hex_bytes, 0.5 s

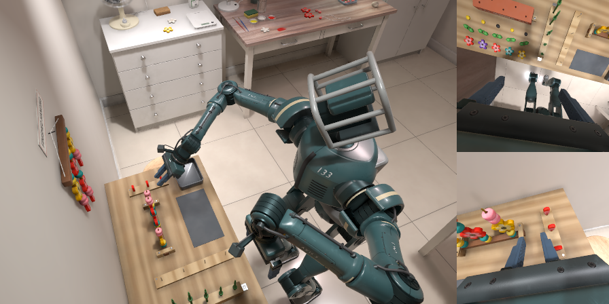R -275 1063 763, -65 71 -28, -39 1 92, 31. L 86 797 341, 0 100 0, -41 0 91, 110. Base. Camera 1165, 0 76 65, 100 0 0

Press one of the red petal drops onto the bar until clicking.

6A6A5D8B2800800800B77800800800800800800000800800800
